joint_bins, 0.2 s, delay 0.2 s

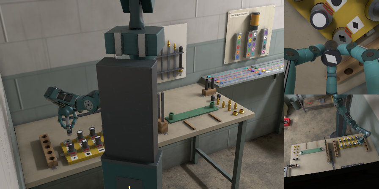R joints -80 46 51 -38 -108 -77, 229 493 115, -2 2 -100, -85 52 2, 23, tips 0 -21 151, 18 10 152, -16 9 151. Torso joints 731. Base. Camera -1087 -334 990, 87 25 -42, 26 -96 -3

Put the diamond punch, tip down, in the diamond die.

127 128 127 129 128 130 15 128 128 128 128 128 128 128 128 128 128 128 128 128
